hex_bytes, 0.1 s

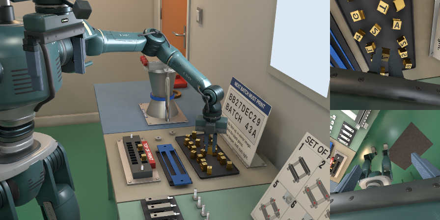R -202 229 736, 0 100 0, -46 0 -89, 110. L 171 684 1306, 0 100 0, 97 0 -23, 15. Base. Camera 749, 0 38 93, 100 0 0

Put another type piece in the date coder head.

8008008008008008000007E97A77B67FD801906FF3800800800
